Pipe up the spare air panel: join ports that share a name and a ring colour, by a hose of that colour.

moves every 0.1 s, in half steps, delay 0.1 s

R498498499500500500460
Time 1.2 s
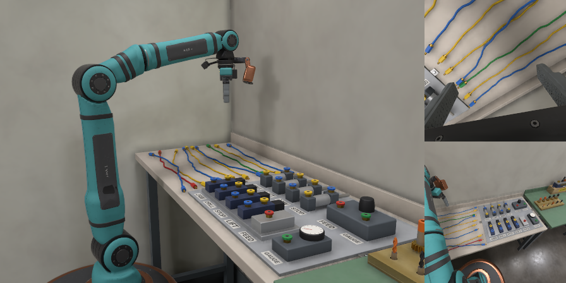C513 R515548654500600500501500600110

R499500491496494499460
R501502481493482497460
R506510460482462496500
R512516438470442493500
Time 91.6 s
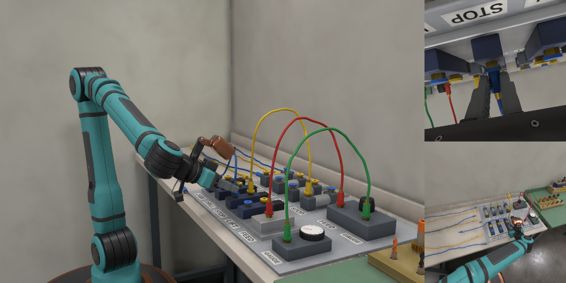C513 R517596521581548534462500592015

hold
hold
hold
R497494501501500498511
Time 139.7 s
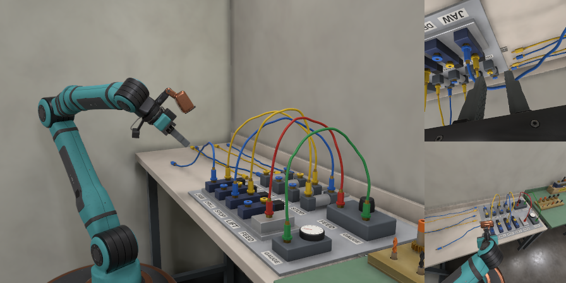C513 R479572567566572522470498595026

R481460546496514522500
R481462544499514521500
R484466543499514521500
R485466541499514519500
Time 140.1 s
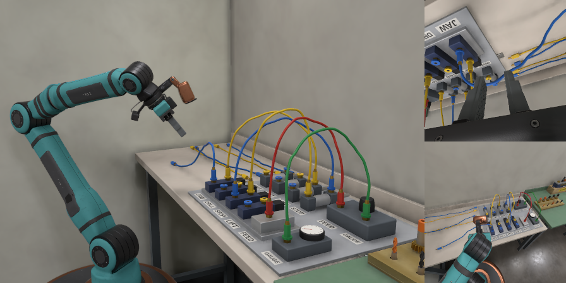C513 R476565575557581515478497597026

R484472543501516520500
R477480549506520517500
R474486552511524517500
R470490557513526518500
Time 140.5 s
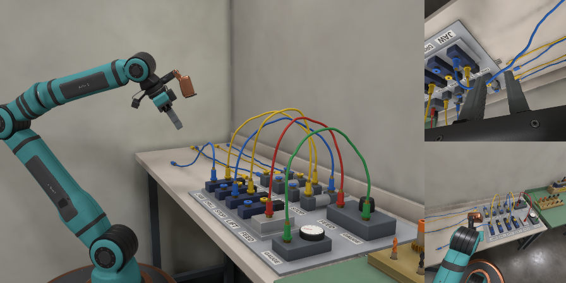C513 R473561582549586511488494599026

R470492557513526518500
R469494559515526516500
R469496559515528516500
R467498560517530517500
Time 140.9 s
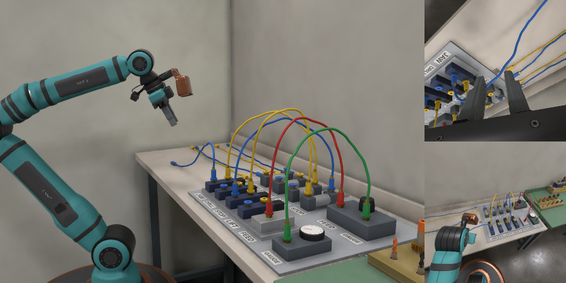C513 R468560592543590510504487599026

R466500562517532517500
R466502564517532517500
R467504567517532517500
R467506567517534517500
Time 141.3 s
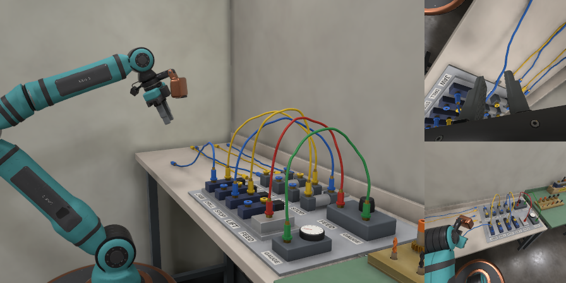C513 R462560602536592511523479595026

R468508569517536517500
R467510571516536519500
R469518582519542524524
R473534601521554529500
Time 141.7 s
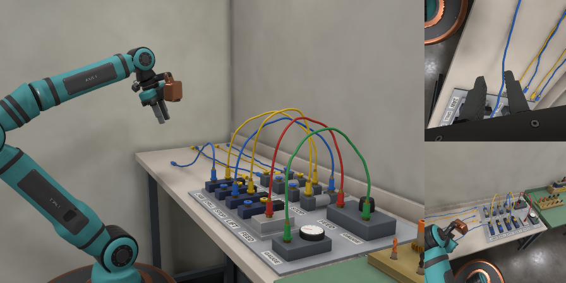C513 R457561612530594513544474586026

R479554618522566534500
R491576627522574538500
R502592631521576542500
R511602632518578543500
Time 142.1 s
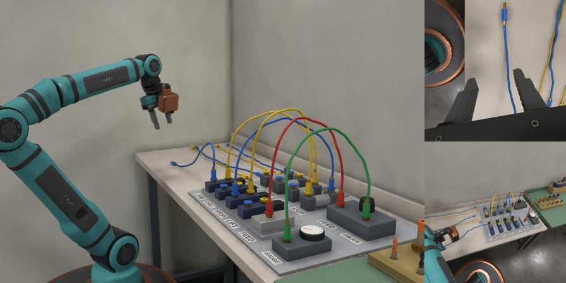C513 R454570630518597516576476561050

R514606629514578542500
R514606616511572538500
R512600599507560533500
R508590569504540523500
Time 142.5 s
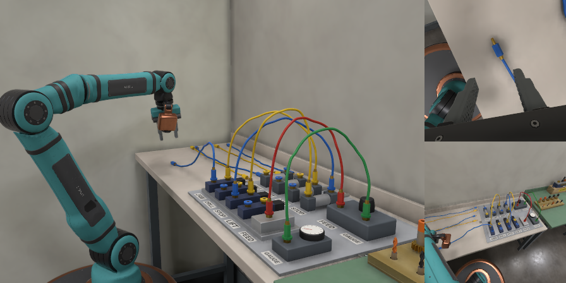C513 R456587650504598518597492522050

R505574543503522514500
R502548518502510505500
hold
hold
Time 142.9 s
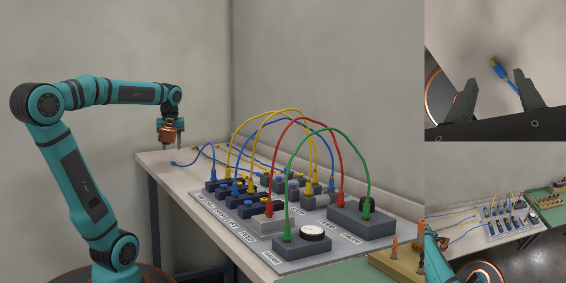C513 R457598657499598520600500509050

hold
hold
R501508498506488502474
R504520495511474506500
R509538488518452509500
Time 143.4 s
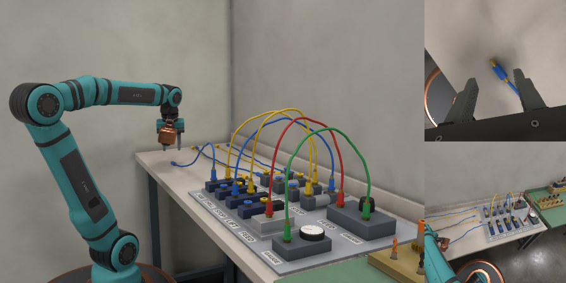C513 R457599657498598521600500510040

R512548485526438510500
R511554489527440508500
R507550494524454505500
R501548503515472501500
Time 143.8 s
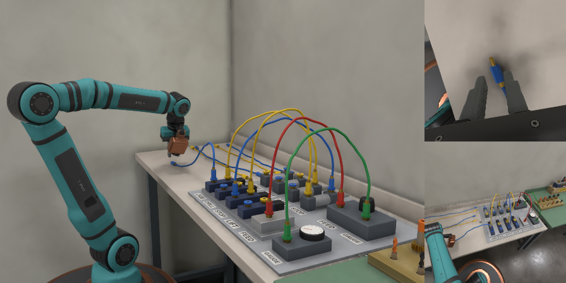C513 R459606655486594530592502538024

R497540507
R495528507503494499500
R496514505500498500476
hold
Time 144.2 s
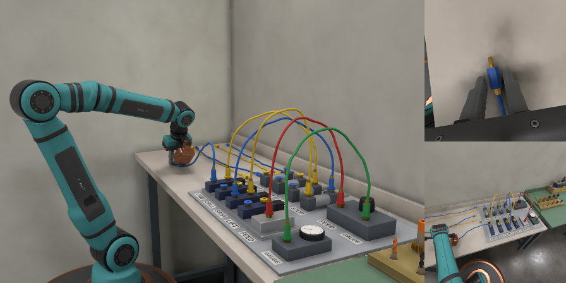C513 R459613656481592534587500550024

hold
R497500501500500500500
hold
hold
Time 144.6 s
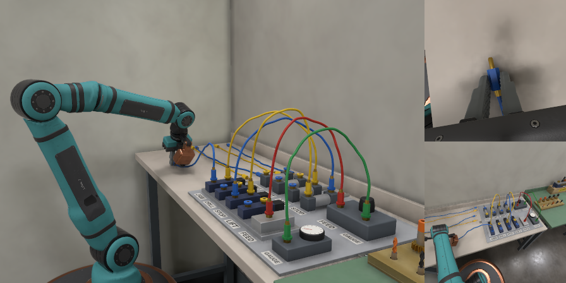C513 R459614656481592534587500550015

hold
R498478499
R503454497499500497500
R520426482492498493500
R544414463484496486500
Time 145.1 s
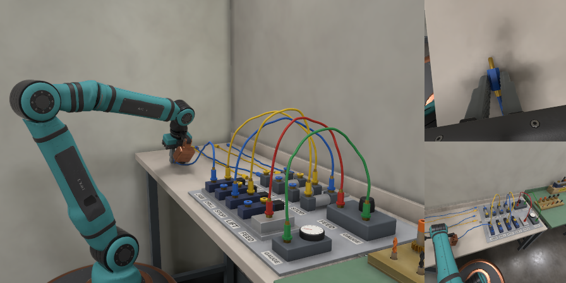C513 R460610656481592534587499550015

R574424438473494475500
R601440418464494465500
R617456405455492460500
R624462397452492457500
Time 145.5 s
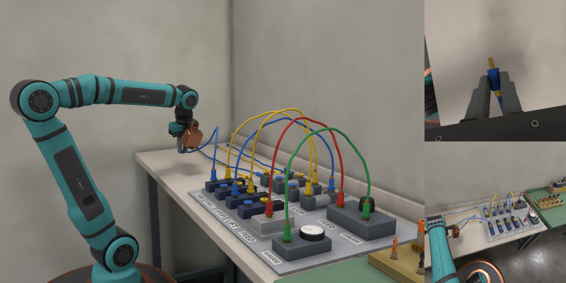C513 R472598646493598519585495553015

R626464396450490458500
R627464394450492458500
R627464394448492457500
R627464394447492459500
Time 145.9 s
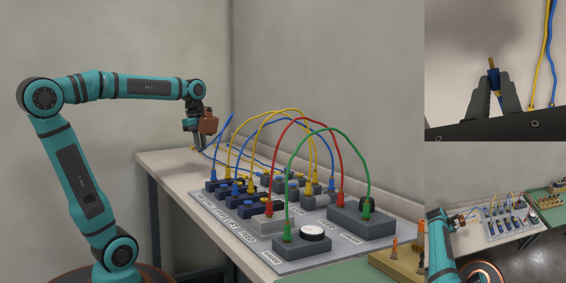C513 R492593629516598493580492559015

R626462396447490459500
R626462396446492461500
R626464396446492461500
R627464394446492461500
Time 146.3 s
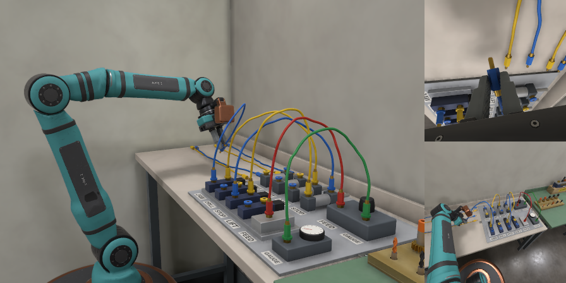C513 R513587612537587467576493565015

R625464393446492463500
R619466393447494463500
R603474395456496469500
R588484396467496475500
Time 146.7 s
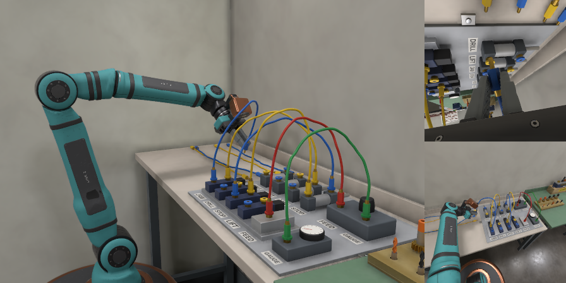C513 R533582595554565446572497569015

R569494395477496483500
R557502393483498487500
R549506390487500489500
R547508390489500489500
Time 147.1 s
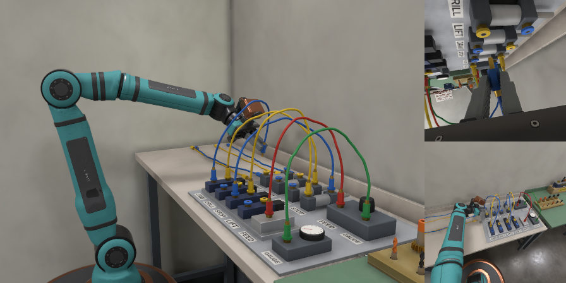C513 R545581578560552440571500570015

R546510389491500490500
R544510388491500490500
R543510390493500491500
R545512391493500491500
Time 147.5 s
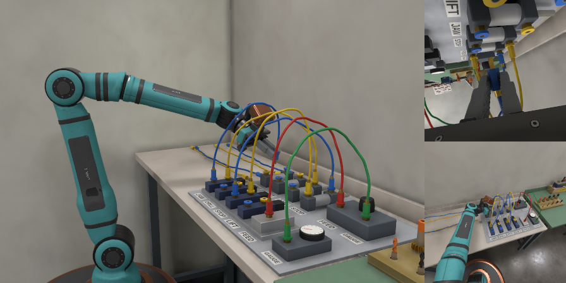C513 R553582560563546437571499570015

R542514394492500493500
R538518403492500493500
R527526429
R516534457
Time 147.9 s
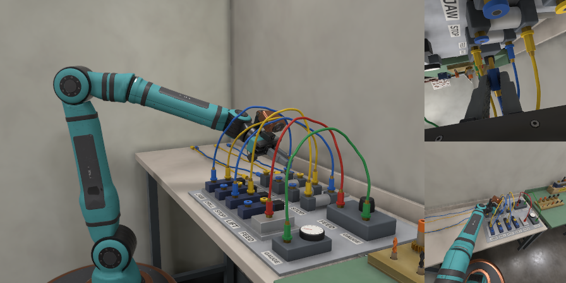C513 R560585543564541435571499570015

R505528481499500497500
R501516492
hold
hold
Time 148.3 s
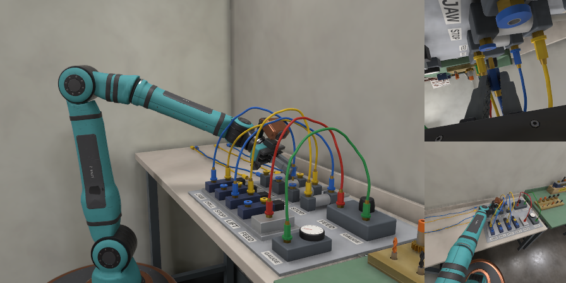C513 R561589540565539435571499570015

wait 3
R497496501
hold
hold
R497502501
R497508501
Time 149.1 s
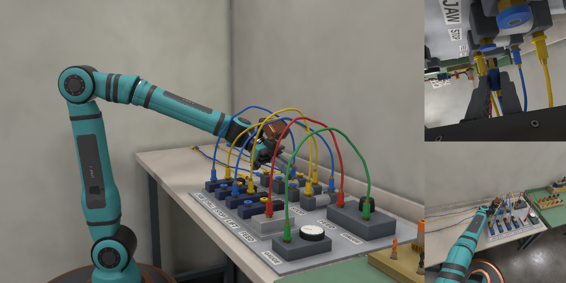C513 R561589540565539435571499570015

R497514501
R497516501
R497520501
R497522501
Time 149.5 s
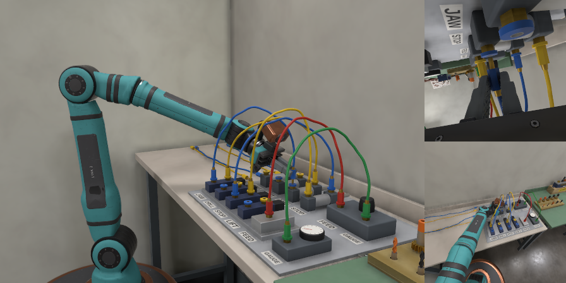C513 R561592540565539435571499570015

R500530500503500503500
R501536498506500507500
R501536498508500507500
R501536498
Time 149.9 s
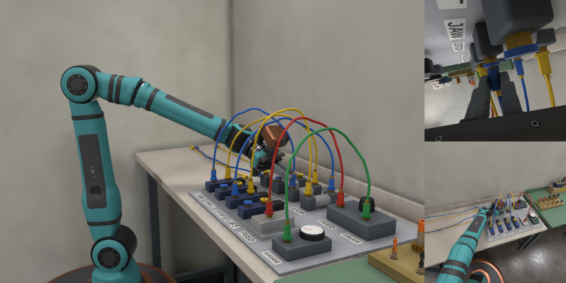C513 R561596540565540435571499570015

R501532498506500507500
R501528498
R500512500505500504500
R497496501502500501500
R497494501500500500500
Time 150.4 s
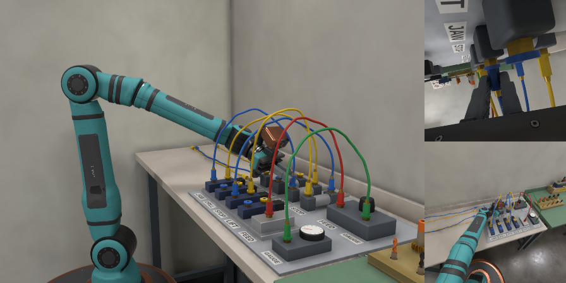C513 R561596540565539435571499570015

R497492501
hold
hold
R497492501499498497511
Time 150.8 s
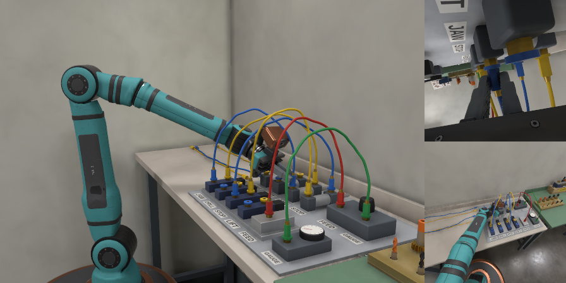C513 R561596540565540435571499570015

hold
hold
R497498501500500500500
hold
hold
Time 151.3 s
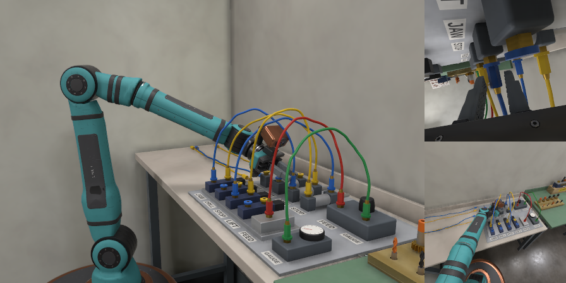C513 R561595540565539435571499571026

hold
R484490515
R469480531499498504500
R459468557489492517500
R459462576479482535500
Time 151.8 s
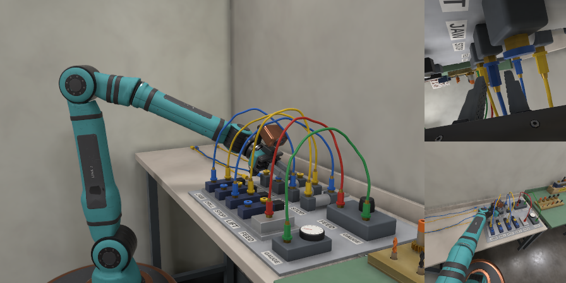C513 R560594542565539435571499571026

R474464586467470554500
R488466589459462570500
R501470590453454581500
R504470591449446586500
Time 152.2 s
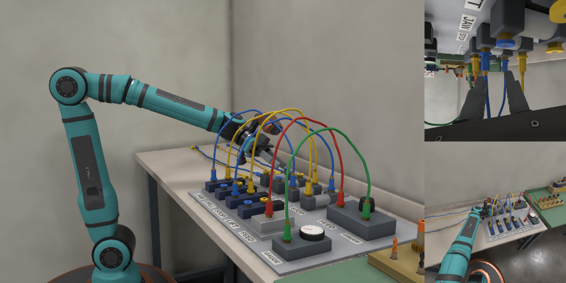C513 R555589554563545437557528577026

R506470594450440588500
R504470598450434588500
R505472600452428589524
R507480603451424591500
